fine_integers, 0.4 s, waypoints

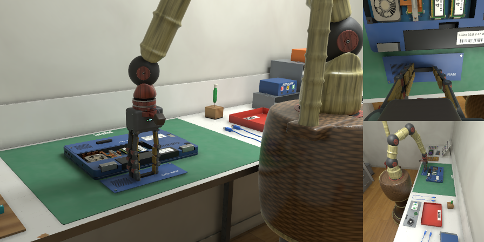R 333 411 27, 0 -1 -100, -5 -100 1, 54. Base. Camera -498 965 448, 74 -61 -27, -63 -78 2
33293,41138,2709,31356,-728,-34,5417,0,0,0

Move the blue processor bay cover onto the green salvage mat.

33270,41144,2746,31346,-728,-49,6434,22,8,-1
